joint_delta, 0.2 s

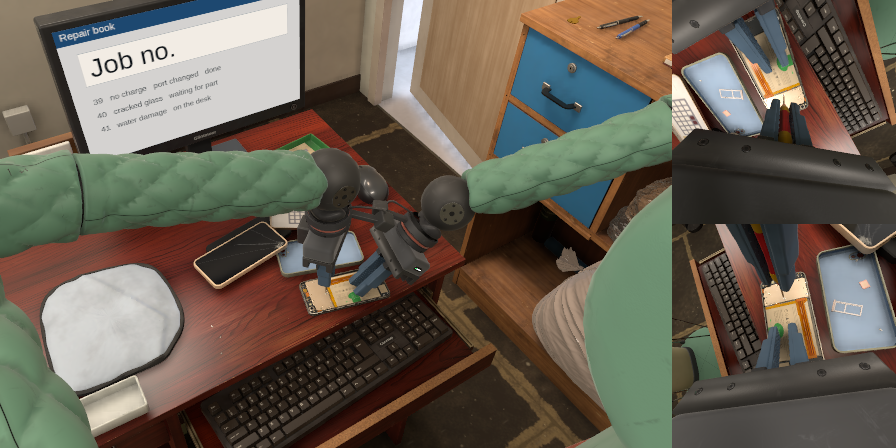R joints 80 64 -113 121 90 -26 -30, 608 -194 21, 15 66 -74, 97 -22 0, 13. L joints 89 14 -109 105 83 -72 134, 628 -139 59, 0 -1 -100, -67 75 0, 13. Torso joints 656. Base. Camera 95 211 824, 58 -40 -71, -53 -85 4

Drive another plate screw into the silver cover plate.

R494495496494494503502500 L496497496498491502514487 T505 B500500500
